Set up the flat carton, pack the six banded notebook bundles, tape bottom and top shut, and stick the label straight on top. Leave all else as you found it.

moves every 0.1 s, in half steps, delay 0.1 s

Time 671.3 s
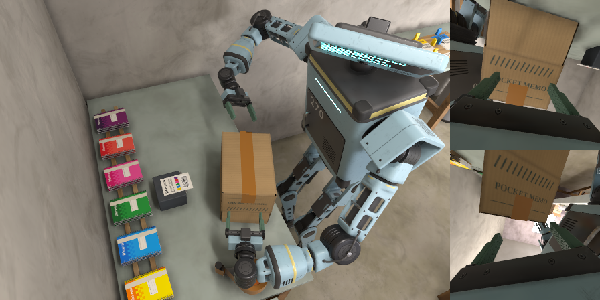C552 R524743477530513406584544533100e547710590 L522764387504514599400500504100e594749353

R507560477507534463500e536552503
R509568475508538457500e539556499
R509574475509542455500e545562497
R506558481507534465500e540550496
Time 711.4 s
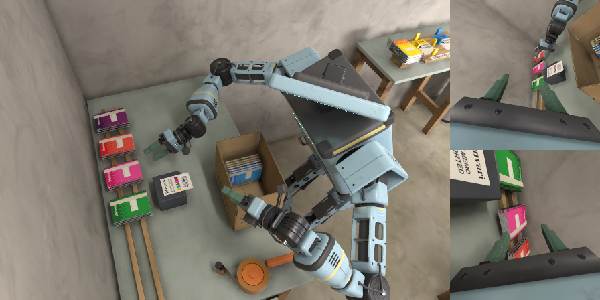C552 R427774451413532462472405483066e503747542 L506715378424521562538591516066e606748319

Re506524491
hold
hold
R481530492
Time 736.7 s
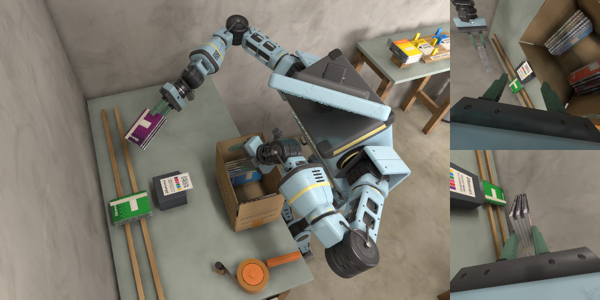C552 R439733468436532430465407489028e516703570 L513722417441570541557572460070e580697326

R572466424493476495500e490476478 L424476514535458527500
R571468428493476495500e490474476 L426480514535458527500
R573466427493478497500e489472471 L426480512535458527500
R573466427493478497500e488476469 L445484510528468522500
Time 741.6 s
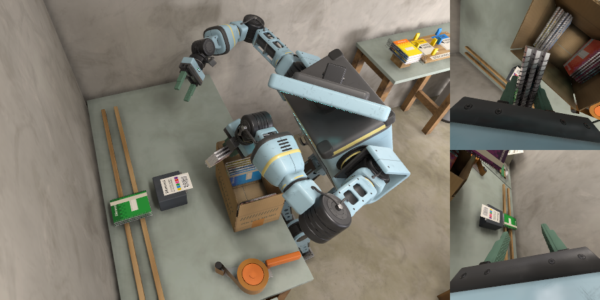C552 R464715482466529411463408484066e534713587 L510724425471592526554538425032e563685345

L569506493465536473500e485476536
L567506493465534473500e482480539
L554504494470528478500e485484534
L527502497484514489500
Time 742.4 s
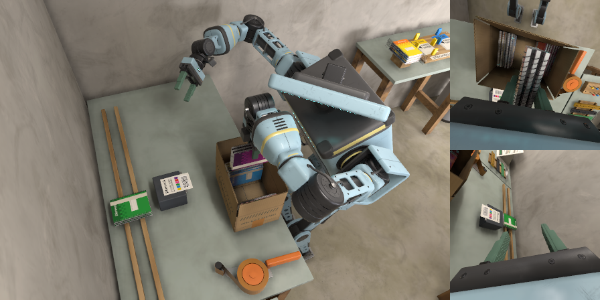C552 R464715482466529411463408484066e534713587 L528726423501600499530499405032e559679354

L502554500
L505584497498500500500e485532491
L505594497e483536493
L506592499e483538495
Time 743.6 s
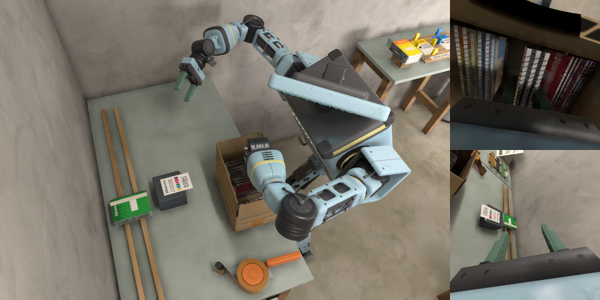C552 R464715482466529411463408484066e533713587 L533776423502600497531497405032e550702352

L501546494
L501532496504502503500
L503522493511502504500
L506520489520502504500
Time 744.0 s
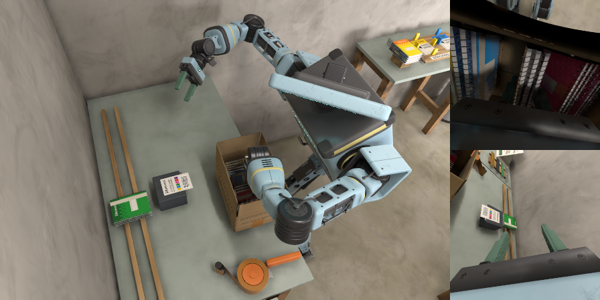C552 R464715482466529411463408484066e534713587 L533784421499600499531499405032e551706349

L507520485524500505500
L507520487520500504500
hold
hold
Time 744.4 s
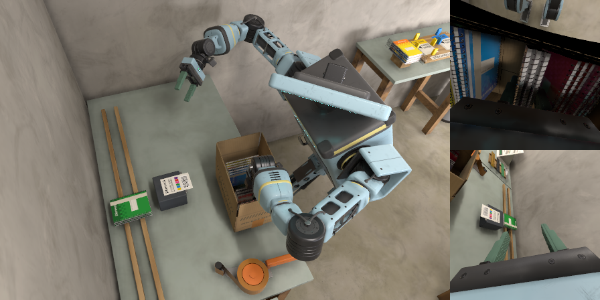C552 R464715482466529411463408484066e534713587 L534784419495599513530514406032e557709340

hold
R461526503507510495460 L502520500500500498510
R424550503514520489460e468480475 L502516498
R410562503519524487460e458472465 L503496496
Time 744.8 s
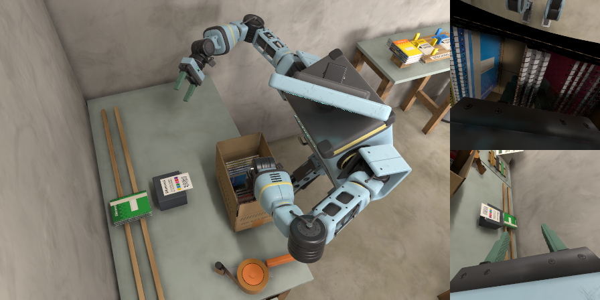C552 R461717482464531412461409484065e532712586 L534784419495599513530514406032e557709340

R411560505519524487466e457470461 L502466490
R413560505519524487500e456472457 L502446490
R415562508518524489500e454474452 L502438492
R417566508518524489500e455476448 L501430494
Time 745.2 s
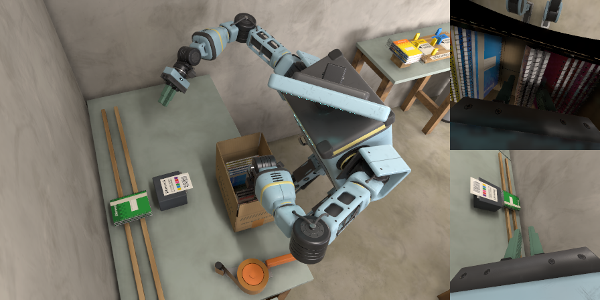C552 R439732483452548426448417479016e520706575 L535777417496599513530514406042e560705338

R421570507519526487500 L500418498
R427576508519526487500 L500412498e520450500
R431578507518524489500e455502440 L498410500
R433582509517524487500 L498408500
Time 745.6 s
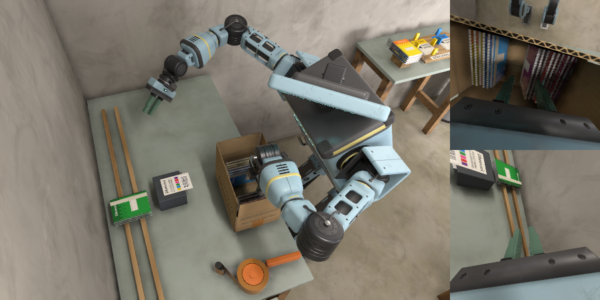C552 R425745485446560441438424479016e513703566 L535762417496599513530514406042e563697338

R435584510517526487500 L496412499502498500524
R435582508519526487500 L474418495510486510500
R438582506519524487500 L449432488518474522500e537484479
R436582506518524489500 L421458478522470525500e529504475
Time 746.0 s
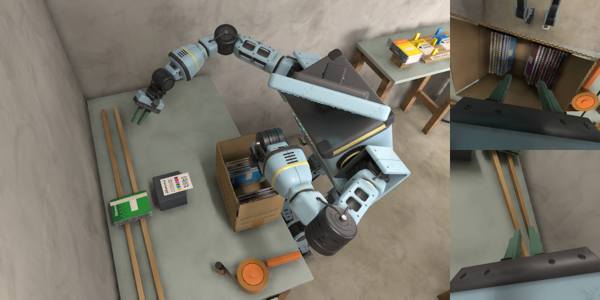C552 R410762487444572459428433482016e503706551 L533743417492598516533518407063e568690337

R440576507516522489500 L402486471520470524500e516518479
R462550505512514492500 L392500467520472522500e507526483
L390498466520472524500
L395498465520472524500
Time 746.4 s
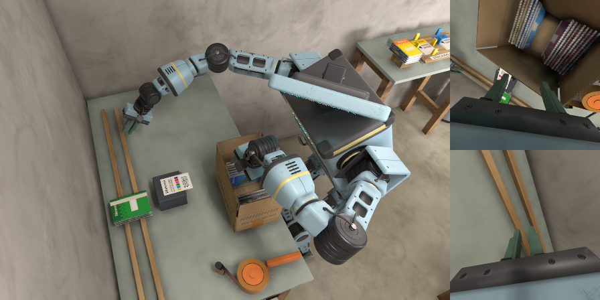C552 R399777487445580475421441486016e496714533 L513737411471592527548538421066e572692333

L394498467520472524500e493526495
L391498464520472524500e490520500
L389498464520470524500
L391498464520470524500
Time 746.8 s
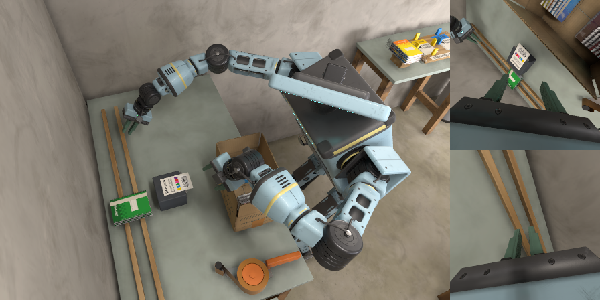C552 R399777488445580476421441486016e496714533 L490736404449580531554558439066e571697331

L396500467520472524500
L404522469519472526500e478536506
L414548471519470526500e476544506
L425568475522470525500
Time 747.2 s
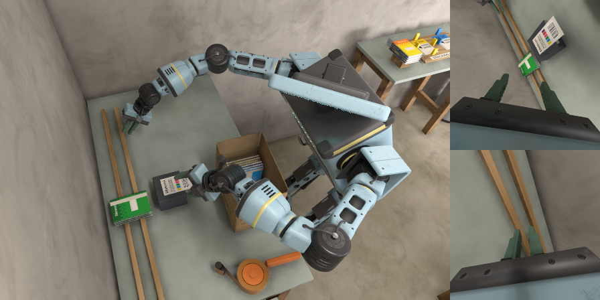C552 R399777488445580476421441486016e496714533 L468737396430565529554575461066e567704333

L437582479522472525500
L442582483519472526500
L448582484518474522500
L467552490511484514500
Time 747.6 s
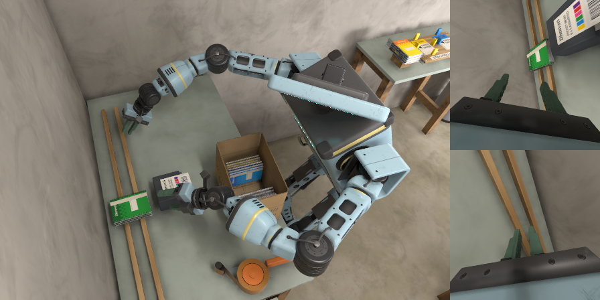C552 R399777488445580476421441486016e496714533 L451755390413545519544589487066e561727335

hold
hold
hold
hold
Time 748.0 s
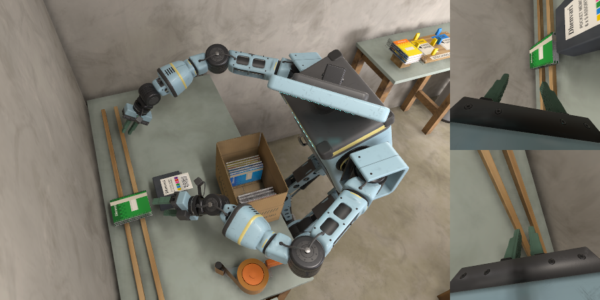C552 R399777488445580476421441486016e496714533 L448759389410541516540591492066e561731336

B500504504
B500512512
B500519520
B499526526
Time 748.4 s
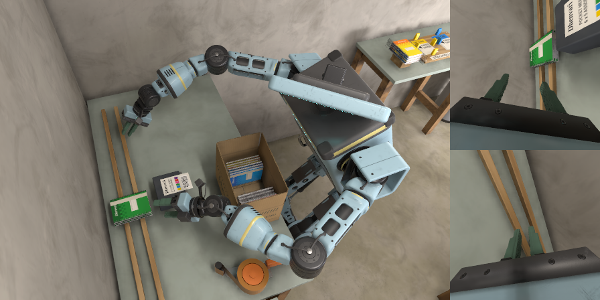C552 R399777481445580475421441485016e495714526 L451759383410541514540591493066e566731331

L501502496 B499530530
B499532533
B499531532
B500528530
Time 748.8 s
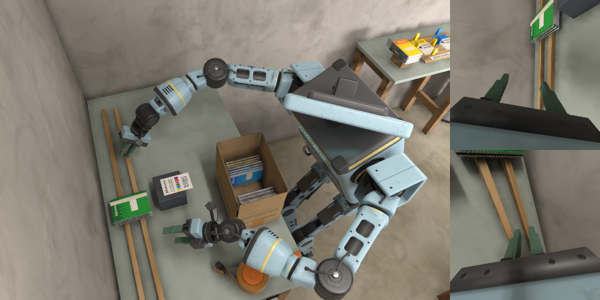C552 R402777453447580471422441478016e495714508 L462759359409541507541591496066e579731318

B500523525
B500517518
B500509509
hold
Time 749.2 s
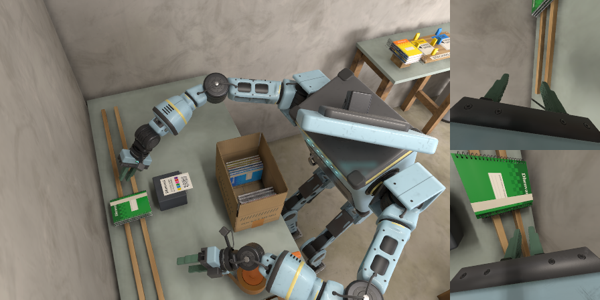C552 R408777425450580467424441472016e495714487 L474759337409541500541591500066e594731305

hold
R499538504 B500500500
R500568498500502500500
R503570493
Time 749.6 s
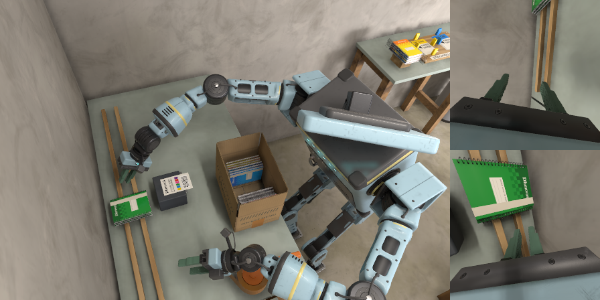C552 R407779426450580466424441472016e495716488 L474759338409541500541591499066e594731306

R504546489
R507526485
R509508475
R510500469
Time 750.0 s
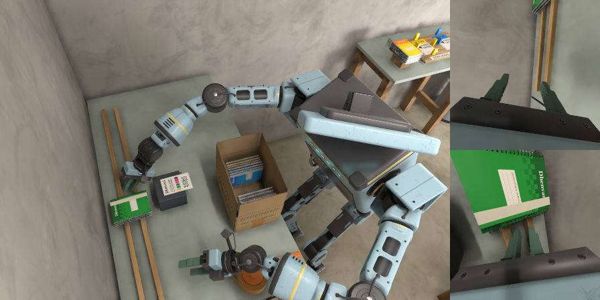C552 R408790422450580467424441473016e495722483 L474759337409541500541591499066e594731305

R513500464
R517500454
R521500445
R522500441
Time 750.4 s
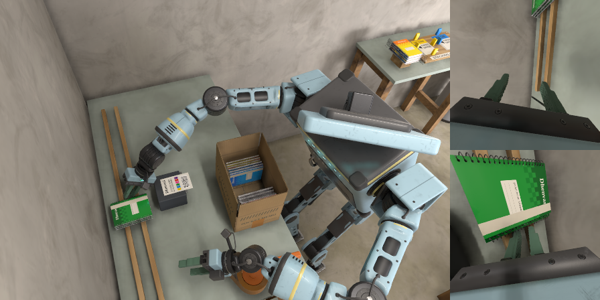C552 R411790415450580467424441473016e495722479 L474759337409541500541591499066e594731305

R522500441
R521500443
R521500443
R522500441
